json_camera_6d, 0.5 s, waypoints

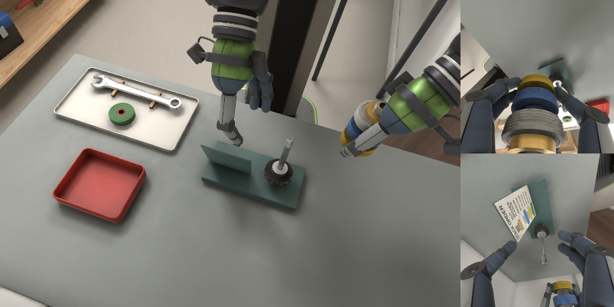R 31 -56 530, 20 63 75, 48 -73 48, 66, tips 0 -42 145, 12 41 147, -12 41 147. L 210 -22 508, -22 34 92, -77 52 -37, 49, tips 0 33 145, 12 -33 146, -12 -34 147. Base. Camera 596, 5 -53 -85
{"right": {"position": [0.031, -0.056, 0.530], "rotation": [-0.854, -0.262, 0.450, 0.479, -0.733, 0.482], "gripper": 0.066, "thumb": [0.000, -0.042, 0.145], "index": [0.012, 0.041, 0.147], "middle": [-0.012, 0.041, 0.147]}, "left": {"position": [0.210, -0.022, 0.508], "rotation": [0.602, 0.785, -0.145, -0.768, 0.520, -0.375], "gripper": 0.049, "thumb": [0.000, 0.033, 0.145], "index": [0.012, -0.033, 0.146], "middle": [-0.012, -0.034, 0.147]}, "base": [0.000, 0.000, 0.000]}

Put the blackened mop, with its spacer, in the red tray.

{"right": {"position": [0.099, -0.006, 0.558], "rotation": [-0.855, -0.251, 0.453, 0.474, -0.732, 0.489], "gripper": 0.066, "thumb": [0.000, -0.043, 0.146], "index": [0.012, 0.041, 0.146], "middle": [-0.012, 0.041, 0.146]}, "left": {"position": [0.236, 0.039, 0.599], "rotation": [0.608, 0.779, -0.154, -0.766, 0.525, -0.371], "gripper": 0.034, "thumb": [0.000, 0.011, 0.139], "index": [0.012, -0.017, 0.143], "middle": [-0.012, -0.016, 0.143]}, "base": [0.000, 0.000, 0.000]}
